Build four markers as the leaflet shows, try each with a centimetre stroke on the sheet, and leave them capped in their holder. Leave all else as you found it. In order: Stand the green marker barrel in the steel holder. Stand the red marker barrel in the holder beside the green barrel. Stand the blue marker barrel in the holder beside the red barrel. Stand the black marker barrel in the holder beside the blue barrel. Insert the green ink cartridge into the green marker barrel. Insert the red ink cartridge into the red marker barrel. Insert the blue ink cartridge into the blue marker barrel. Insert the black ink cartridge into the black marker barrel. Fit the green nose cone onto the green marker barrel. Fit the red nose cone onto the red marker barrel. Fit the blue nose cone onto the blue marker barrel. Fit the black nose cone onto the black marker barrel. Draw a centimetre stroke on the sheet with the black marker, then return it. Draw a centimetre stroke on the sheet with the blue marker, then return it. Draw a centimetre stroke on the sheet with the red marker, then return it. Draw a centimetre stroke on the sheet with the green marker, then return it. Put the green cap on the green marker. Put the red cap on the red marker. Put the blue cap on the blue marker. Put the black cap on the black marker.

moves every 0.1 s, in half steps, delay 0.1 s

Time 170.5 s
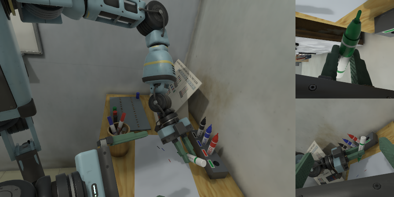C530 R510564299586510551533565432110e387550261 L547607334549557434585484550019e507509408

L499532502499498502500
L500510500
hold
hold
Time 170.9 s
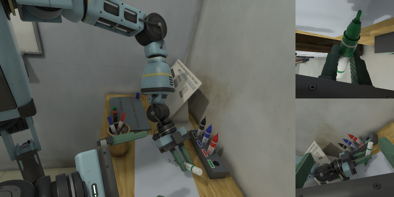C530 R510564299586510551533565432110e387550261 L547615335549557434585486551019e507516406

L500508500500500500508
L502516501
L500516500
L501510498
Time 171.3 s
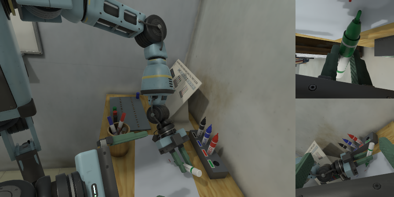C530 R510564299586510551533565432110e387550261 L547617335549557434585486551020e507518406

L504506495
L508504492
L509502489
L508502486
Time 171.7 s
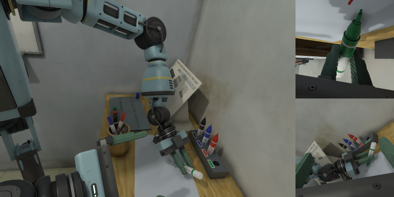C530 R510564299586510551533565432110e387550261 L548618333549557434585486551020e507519405

L507502488
L508500491
L505494493
L502484496
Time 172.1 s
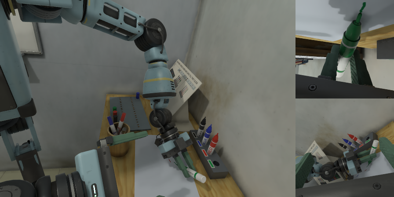C530 R510564299586510551533565432110e387550261 L550618331549557434585486551020e507520404

L497462503501502498500
L495438511504504495500
L498406514507506488500
L504382517512506477500
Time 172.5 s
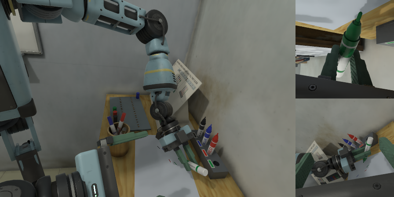C530 R510564299586510551533565432110e387550261 L549608332550557435585483549020e507514407

L525378517519504456500
L549386519524504439500
L563408516540508428500
L565432515554512425500
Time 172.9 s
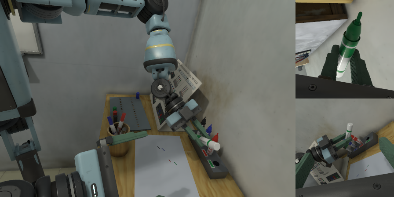C530 R510564299586510551533565432110e387550261 L557583336566547441574446540020e505496412

L556458511567516431500
L545480511574516440500
L534496508578516451500
L529502508579516458500
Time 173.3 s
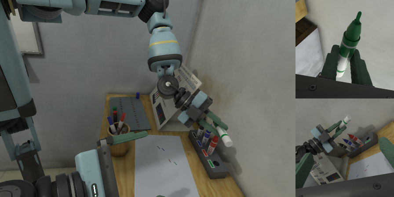C530 R510564299586510551533565432110e387550261 L568575339580538453540409495020e506495412

L527506507580516461500
L526510509583516460500
L525514508587518461500
L524518506587520466500
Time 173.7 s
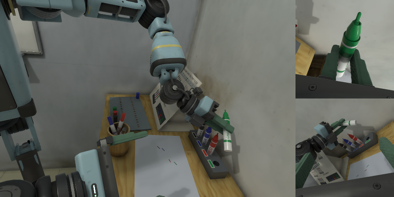C530 R510564299586510551533565432110e387550261 L574577341586538466510422438020e507500410

L521532507586524472500
L517544505586526478500
L512560503579524484500
L507572503563518490500
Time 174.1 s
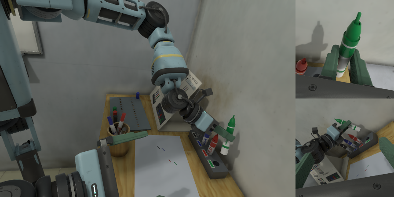C530 R510564299586510551533565432110e387550261 L578585342588540475484475405020e508508408

L504570502540512493500
L502558501519506497500
L499536502
L497514501
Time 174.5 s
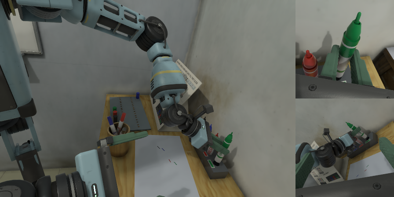C530 R510564299586510551533565432110e387550261 L579598342588542478476500403020e507519403

L498502499500500500500
hold
L500500500500500500490
L500504500499500497500
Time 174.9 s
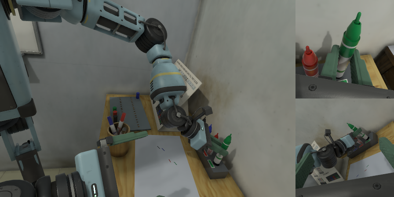C530 R510564299586510551533565432110e387550261 L579599342588542478476500403020e507521403

L500510500498500495500
L500514500
L502512501
L500512500
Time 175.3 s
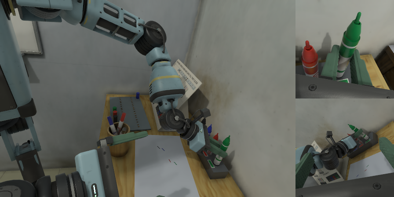C530 R510564299586510551533565432110e387550261 L579601342589540478476500403019e507523402

L500514500
L500522500
L500528500
L500530500
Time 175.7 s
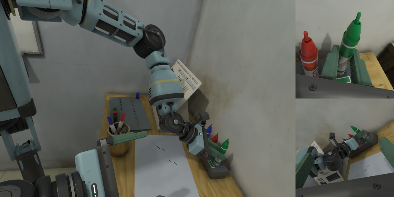C530 R510564299586510551533565432110e387550261 L579606342589540478476500403019e506527401

L500526500
L498518499
hold
hold
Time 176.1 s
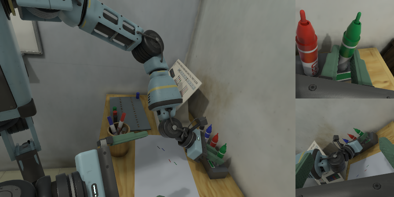C530 R510564299586510551533565432110e387550261 L579610342589540478476500403019e505530399

hold
L500500500500500500515
hold
hold
hold
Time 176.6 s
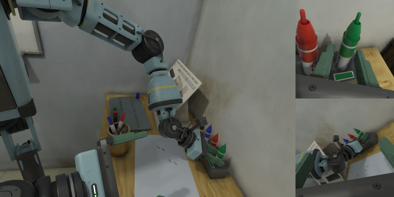C530 R510564299586510551533565432110e387550261 L579610342589540478476500403034e505530399

L493496501
L471486507
L446478518502502501500
L425470533507512505500
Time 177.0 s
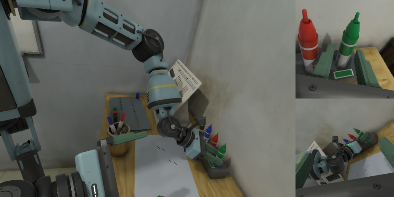C530 R510564299586510551533565432110e387550261 L576609342589540478476500403034e505528401

L413468545509524508500
L403466558514532513500
L393466565518538514500
L389466570519542517500
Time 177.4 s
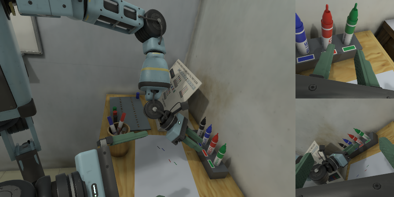C530 R510564299586510551533565432110e387550261 L558602352582547468462505408034e506510410

L388472572517542516500
L387478575517540516500
L387486580517540516500
L388494582517540516500
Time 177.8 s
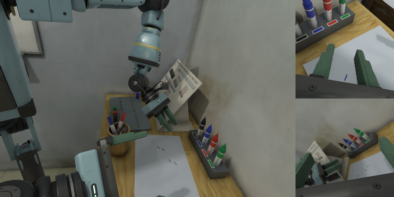C530 R510564299586510551533565432110e387550261 L533595368564561453436510424034e505487411

L387502586517538516500
L390508588517538516500
L391514590515536515495
L390520592516536513500
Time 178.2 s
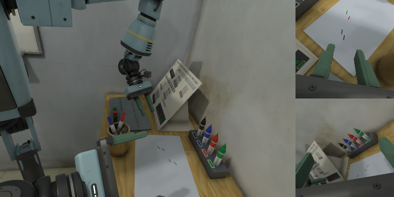C530 R510564299586510551533565432110e387550261 L510594385543573447416510446034e505480409

L392522593516534513500
L392522593515534515500
L398526589514532513500
L409536578512528512500
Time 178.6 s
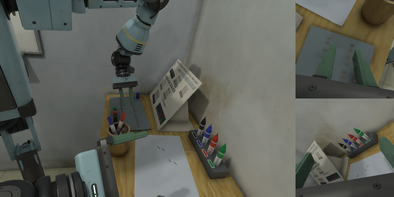C530 R510564299586510551533565432110e387550261 L483599408518583448404504473029e505489412

L430544561509522508500
L461548535507514505500
L486544513
L497526501
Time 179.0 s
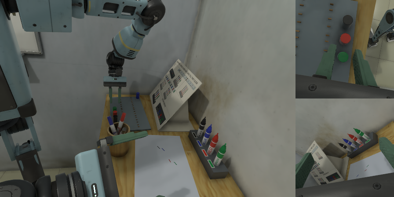C530 R510564299586510551533565432110e387550261 L471607419507587451401500487029e503498415

hold
hold
L502516501
L502530501
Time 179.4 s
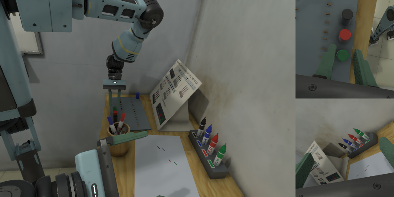C530 R510564299586510551533565432110e387550261 L471610419507587451401500487029e503501416

L500534500499500502500
L500530500
L500524500
L500518500
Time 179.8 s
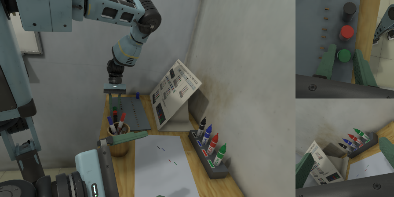C530 R510564299586510551533565432110e387550261 L471618419506587451401499487029e501507418

L500512500
L500506500500500500471
L502502501
hold
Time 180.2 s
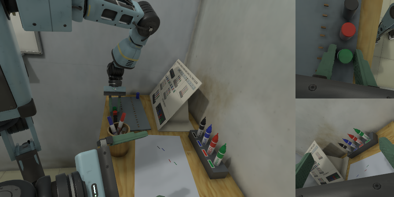C530 R510564299586510551533565432110e387550261 L471620419506587451401499487021e501508418

hold
L500496500
L500474500
L501448498
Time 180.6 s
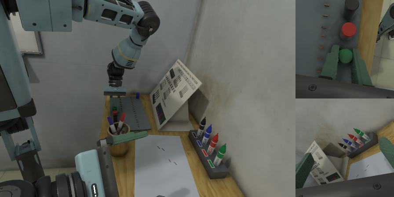C530 R510564299586510551533565432110e387550261 L471619419506587451401499487020e501508418

L509430495501496498500
L523422488498488495500
L553434468494474489500
L585450450492460483500e508442482
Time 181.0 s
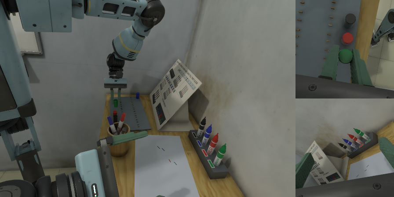C530 R510564299586510551533565432110e387550261 L473606418510587451401501483020e504497414

L605462439489448480500e504448486
L615466436486440477500e500456491
L617466437487438475500
L617464437488438473500
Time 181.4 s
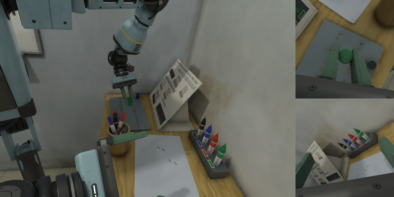C530 R510564299586510551533565432110e387550261 L498596404543578456418513444020e505483411

L614466438489438476500
L612468437489438480500
L610470437489438484500
L606472437489438491500
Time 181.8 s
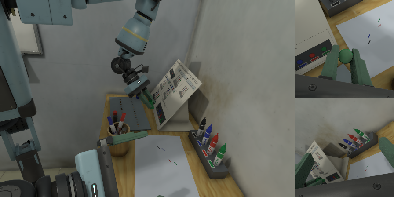C530 R510564299586510551533565432110e387550261 L519590392569567474450519415020e504479411

L601474437489440495500
L598476435489440500500
L590482434489442506500
L585484434487444510500
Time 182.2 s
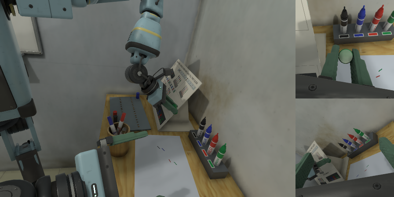C530 R510564299586510551533565432110e387550261 L542584378578563503493513401020e504481411

L582486431485442515500
L580488426481440518500
L576490424480440522500
L575490423479442524500
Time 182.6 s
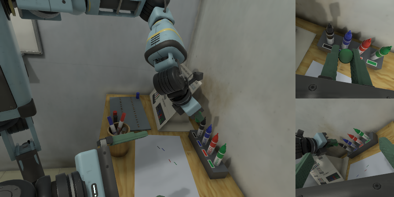C530 R510564299586510551533565432110e387550261 L560581363565572526534503406020e507498409

L568496429482448523500
L558504436486456518500
L540518452491470511500
L522532475496484505500
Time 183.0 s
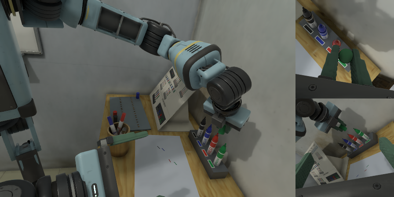C530 R510564299586510551533565432110e387550261 L575580347538585536567501426020e511523391

L509530493498492499500
hold
hold
hold
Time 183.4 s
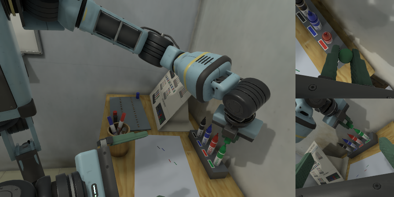C530 R510564299586510551533565432110e387550261 L578585343533587537573501432020e512528383

L500502500
L500508500499502502500
L500516500
L499522502
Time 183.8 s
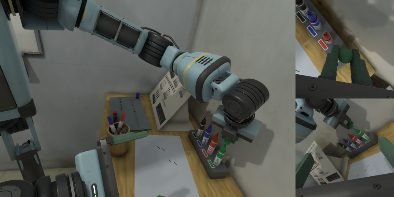C530 R510564299586510551533565432110e387550261 L578587343533587536573501431020e512528383

L500524500
L500526500
L500528500
L500530500
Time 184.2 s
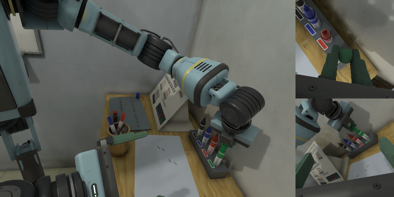C530 R510564299586510551533565432110e387550261 L578592343533587536573501431020e511531382

L500530500
L500526500
L497530501
L499530502
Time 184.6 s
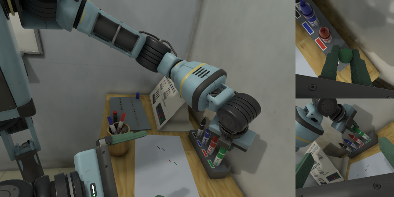C530 R510564299586509551533565432110e387550261 L578595343534587536573500431020e510532381

L499528502
L500518500
L497508501
L500498500e502488505
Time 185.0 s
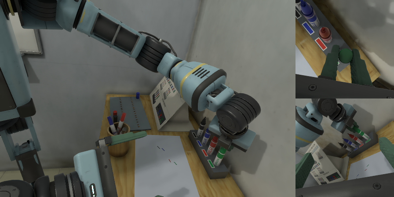C530 R510564299586510551533565432110e387551261 L578595343534587537573501431020e510532381

L500490500
L502488501
hold
hold
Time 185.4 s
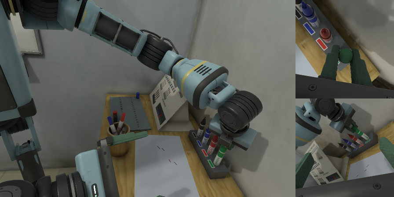C530 R510564299586510551533565432110e387550261 L578593343533587536573501431020e511530382

hold
L500504500
L500508500
L498508499
L500506500500500500510
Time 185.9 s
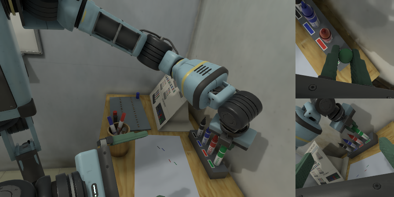C530 R510564299586510551533565432110e387550261 L578594343533587536573501431020e511530382

L500504500500500500509
hold
hold
L498496499
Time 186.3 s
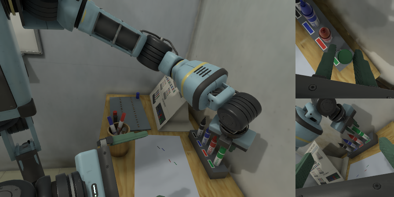C530 R510564299586510551533565432110e387550261 L578594343533587536573501431030e511531381

L495474496
L490448493
L479430498499496497500
L467428512499492493500
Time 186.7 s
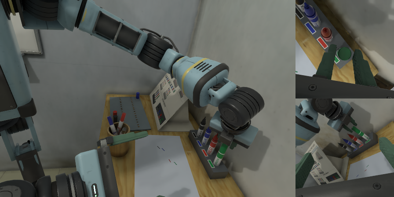C530 R510564299586510551533565432110e387550261 L576587342533587536573500431029e512527385

L443448541496484483500
L420470568495476476500
L410482583494472473500
L405484589495470472500
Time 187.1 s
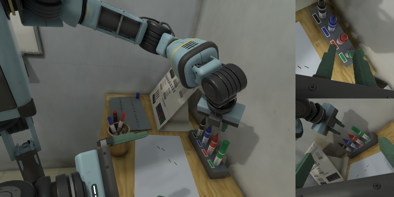C530 R510564299586510551533565432110e387550261 L562577353541583538580488442029e509512403

L398492589493466475500
L395500585493464482500
L393510587494462489500
L392520584493458495500e485440509
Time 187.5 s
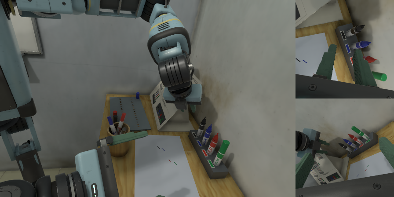C530 R510564299586510551533565432110e387550261 L541575371545577545588470464029e506487410

L388530582493454501500e486456512
L386536577492454508500
L382542576493452512500
L382550571490448518500
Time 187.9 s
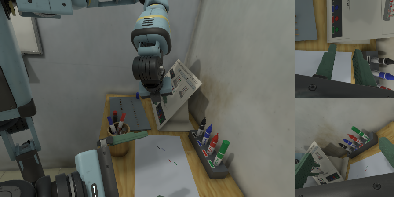C530 R510564299586510551533565432110e387550261 L517582388527580553595471495029e504480411

L384552565489448521500
L383554563490448524500
L382554562490448524500
L386554557489450521500
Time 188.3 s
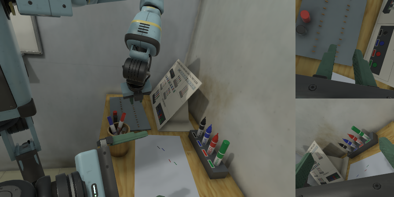C530 R510564299586510551533565432110e387550261 L495591401499585552594484529029e503478412

L403558547490458518500
L428562536494468515500
L458558521496482509500
L483548508498492506500
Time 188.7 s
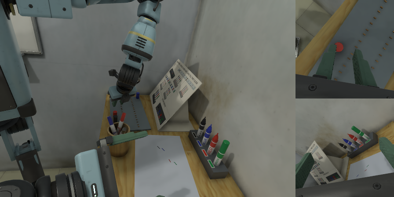C530 R510564299586510551533565432110e387550261 L473605412471586541581499559029e504487413

L495528502499498502500
hold
hold
hold
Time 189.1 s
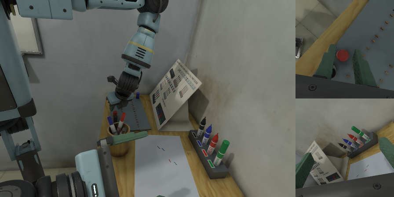C530 R510564299586510551533565432110e387550261 L472610412469586540580500561029e505491413

L500516500
L500530500
L500534500
L501530498
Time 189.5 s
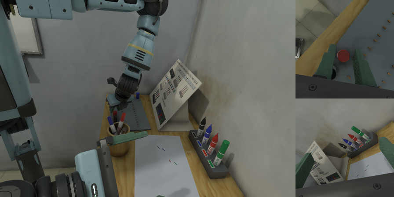C530 R510564299586510551533565432110e387550261 L471613412469586540580500560029e505494413

L501524498
L500518500
L500512500
L498506499498500499471
